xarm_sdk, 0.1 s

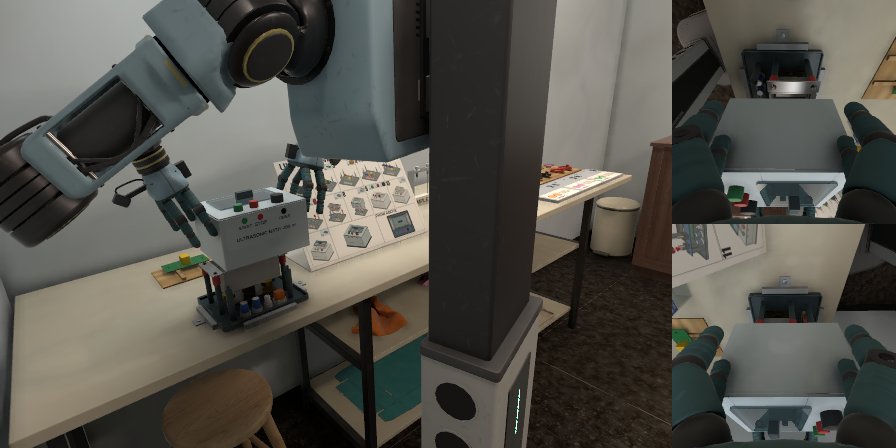R 360 -106 202, 9 32 -94, -96 27 0, 109, tips 19 -63 131, 19 63 131, -19 63 131, -19 -63 131. L 424 127 204, -8 -32 -94, 96 -27 0, 109, tips 19 63 131, 19 -63 131, -19 -63 131, -19 63 131. Base. Camera -280 537 453, 60 -73 -32, -78 -62 -7
right.set_servo_cartesian([359.8, -105.7, 202.3, -180.0, 19.6, -105.4])
right.set_gripper_position(833)
right.move_thumb(18.6, -62.6, 131.2)
right.move_index(18.6, 63.0, 131.2)
right.move_middle(-18.6, 63.2, 130.9)
right.move_ring(-18.6, -63.3, 131.1)
left.set_servo_cartesian([424.1, 127.0, 203.7, 179.8, 19.4, 74.6])
left.set_gripper_position(829)
left.move_thumb(18.5, 62.5, 131.2)
left.move_index(18.6, -62.6, 131.3)
left.move_middle(-18.6, -62.5, 130.8)
left.move_ring(-18.6, 63.1, 131.2)
base.move(0.0, 0.0, 0.0)

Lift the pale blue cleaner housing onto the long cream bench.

right.set_servo_cartesian([338.4, -159.9, 203.9, -180.0, 20.1, -105.4])
right.set_gripper_position(835)
right.move_thumb(18.6, -62.8, 131.2)
right.move_middle(-18.6, 63.0, 131.2)
right.move_ring(-18.6, -62.2, 131.1)
left.set_servo_cartesian([400.1, 62.8, 205.1, 179.8, 19.9, 74.4])
left.set_gripper_position(832)
left.move_thumb(18.5, 62.7, 131.1)
left.move_index(18.6, -62.9, 131.2)
left.move_middle(-18.6, -64.0, 130.4)
left.move_ring(-18.6, 64.3, 130.3)
base.move(0.1, 0.1, 0.0)
